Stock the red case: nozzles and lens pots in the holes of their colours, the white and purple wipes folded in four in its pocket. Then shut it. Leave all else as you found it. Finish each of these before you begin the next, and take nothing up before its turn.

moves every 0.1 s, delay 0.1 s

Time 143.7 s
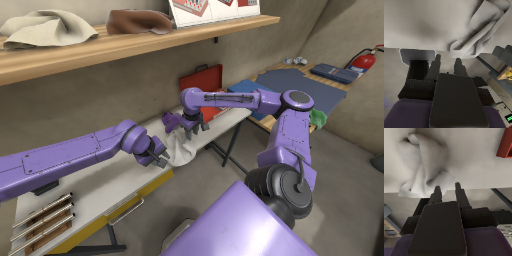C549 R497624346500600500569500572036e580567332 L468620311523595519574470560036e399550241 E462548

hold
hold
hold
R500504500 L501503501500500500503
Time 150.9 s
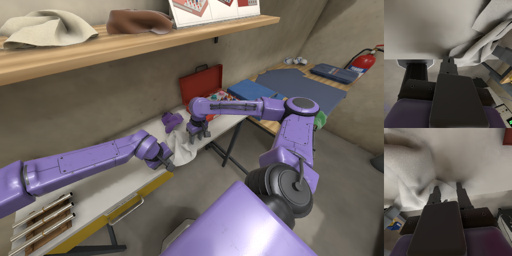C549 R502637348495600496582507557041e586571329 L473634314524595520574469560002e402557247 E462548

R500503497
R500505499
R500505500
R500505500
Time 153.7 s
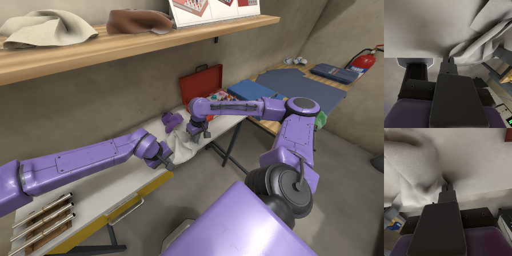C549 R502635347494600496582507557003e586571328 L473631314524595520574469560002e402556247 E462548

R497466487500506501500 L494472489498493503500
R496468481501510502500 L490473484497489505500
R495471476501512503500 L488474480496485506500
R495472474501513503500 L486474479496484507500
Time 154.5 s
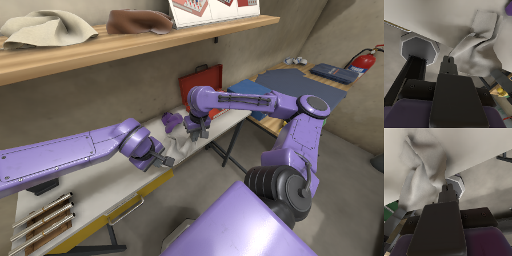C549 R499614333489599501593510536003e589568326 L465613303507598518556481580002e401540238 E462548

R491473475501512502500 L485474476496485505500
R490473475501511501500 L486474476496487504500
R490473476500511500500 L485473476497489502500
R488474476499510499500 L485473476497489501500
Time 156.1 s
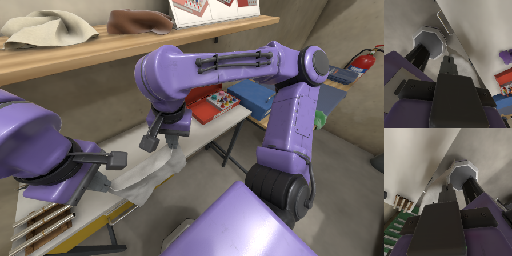C549 R484579302495600507599506490003e565536328 L446579271495600507512493599002e395525204 E462548

hold
R500500501
hold
R500500500500501500500
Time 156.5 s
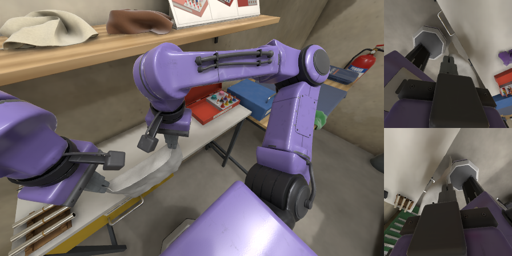C549 R484579302495600506599506490003e564535327 L445578271495600507511494599002e394525202 E462548

R500500500
R500500500
hold
hold
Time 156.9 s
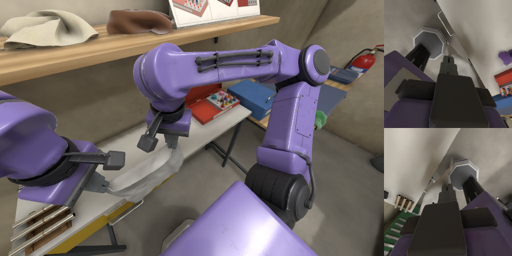C549 R484579302495600506599506489003e564535327 L445578271495600507511494599002e394525203 E462548

hold
hold
hold
hold
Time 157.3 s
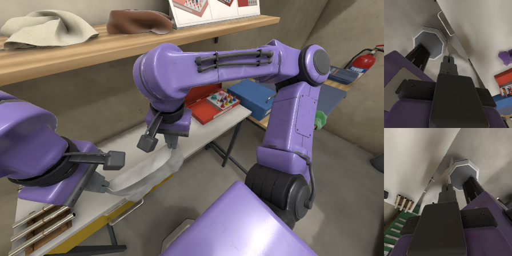C549 R484579302495600507599506489003e564535327 L445578271495600507511494599002e395525203 E462548

hold
hold
hold
hold
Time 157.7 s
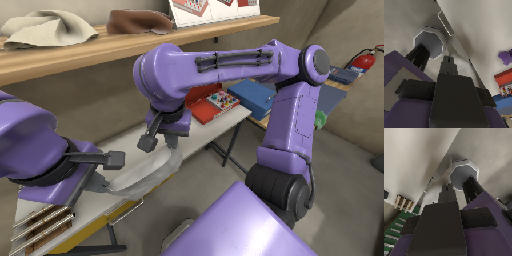C549 R484579302495600507599506489003e564535327 L445578271495600507511494599002e395525203 E462548

hold
hold
hold
hold
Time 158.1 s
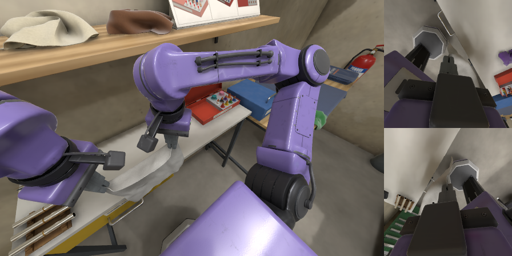C549 R484579302495600507599506489003e564535327 L445578271495600507511494599002e395525203 E462548

R501506499 L501506498500499500500
R503513498500501500500e504501499 L501513497
R504521497500502500500 L502522495500498500500
R505526496501502501500 L502527494500497500500
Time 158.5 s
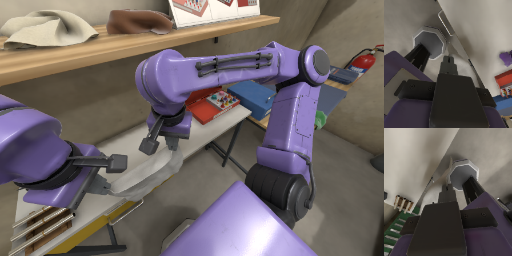C549 R484582301495600506599506489003e565535328 L446581270495600507511494599002e394526203 E462548

R505530496501503501500 L502531493501497500500
R505531497501503501500 L502532494501497501500
R504532499501504501500 L500533496502496501500
R501532502501504502500e500513508 L498533499502495501500
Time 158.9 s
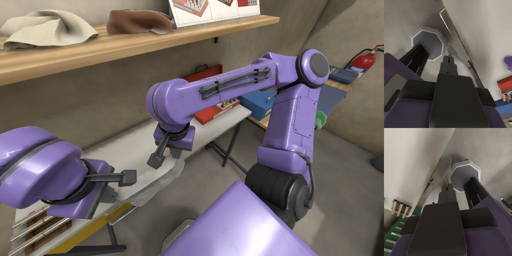C549 R486592300494600508599507485003e566538328 L446592268494599508507493599002e392529204 E462548

R499532505502505503500e499514508 L496532502503495501500
R496531508502505503500e498514509 L494531505503495501500
R495530510503506503500e496512507 L491530508503495502500
R492529513503506503500 L489529511504494502500
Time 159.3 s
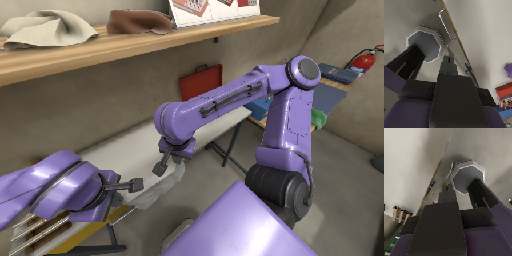C549 R485604302492599510597510480003e566542331 L445604269492599510501490599002e390532206 E462548

R490526516503505503500 L486527514503495502500
R487523519502504502500 L485523517503495501500
R485519522502503502500 L482519520502497501500
R483517524 L481516522502497501500
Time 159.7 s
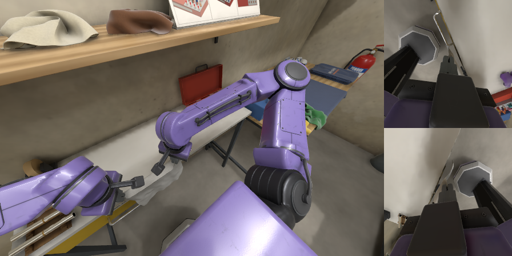C549 R481613307490599513596514474003e563546334 L440613274490599513495486599002e389535210 E462548

R482514525501502501500e489510507 L480514523
R482513525501502501500 L480513523501497501500e501504510
R482512526501503501500 L479513523
R481511526 L479512524501498501500
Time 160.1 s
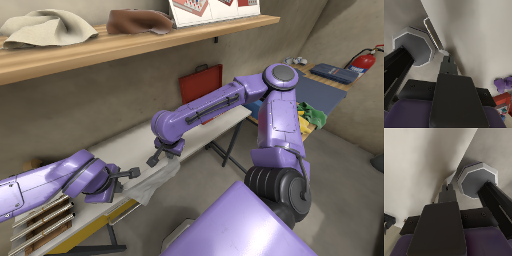C549 R475618316489598514595515472003e559549336 L433618283489598515492485599002e388537213 E462548

R481511526501502501500 L479511524501498501500
R481510526502502501500 L478510524501497501500
R481509527e488508505 L478509525
R481508527501502501500 L478509525501498501500
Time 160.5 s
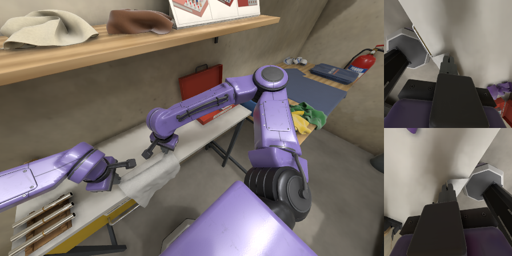C549 R468623325488598515594516470003e554550338 L426623291488598515490484598002e388540217 E462548

R481507527 L478508525
R480507527 L478507525
R480506527 L478506525
R480505527e484506503 L478505525
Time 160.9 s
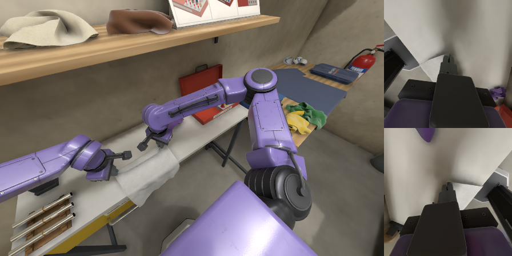C549 R460626333487598515593517468003e549553339 L419626300488598516489483598002e388543221 E462548

R481504528e485508503 L478504525
R481504528 L478504526
R480503528 L478504526
R480503528 L478504526
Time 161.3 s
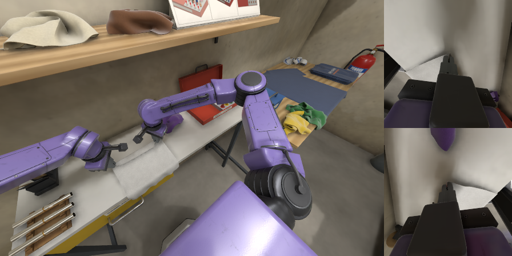C549 R453628343487598515593517468003e543555340 L412627309488598516489483598002e389546226 E462548

R480503527 L477503525
R480503527e481507500 L478503525
R482503526e482509500 L479503523
R484502524e483509500 L481503521
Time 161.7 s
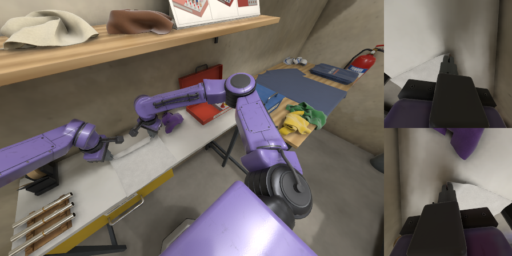C549 R446629352487598515593517468003e536557340 L404629318488598516489483598002e391549231 E462548

R487502519 L484502517
R491501514 L488501512
R495500508 L493500506
hold
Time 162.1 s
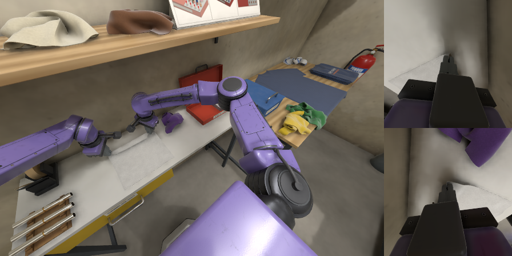C549 R441630358487598515593517469003e530560340 L400630324488598516489483598002e393553236 E462548

hold
hold
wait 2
R505495497500499499500 L503496496499501500500
R509492491500498498500 L508492491498502500500
